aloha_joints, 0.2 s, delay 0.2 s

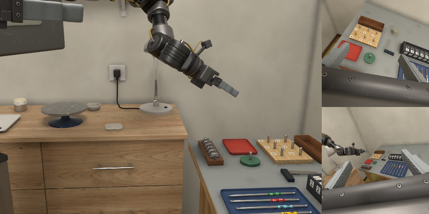R joints 35 53 -27 141 -35 -1 -92, 420 -108 515, 31 95 -7, 94 -31 -11, 110. L joints 44 85 -97 127 38 -75 -91, 412 585 271, 60 59 -55, 71 -71 1, 110. Torso joints 913. Camera 785 -427 513, -50 82 -28, 85 52 1
[0.760, 1.490, -1.702, 2.221, 0.665, -1.317, -1.588, 1.00, 0.612, 0.932, -0.472, 2.462, -0.613, -0.023, -1.606, 1.00, 0.913]

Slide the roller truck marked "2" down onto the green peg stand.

[0.451, 1.387, -1.376, 2.138, 0.779, -1.468, -1.648, 1.00, 0.614, 0.931, -0.473, 2.461, -0.614, -0.023, -1.604, 1.00, 0.913]
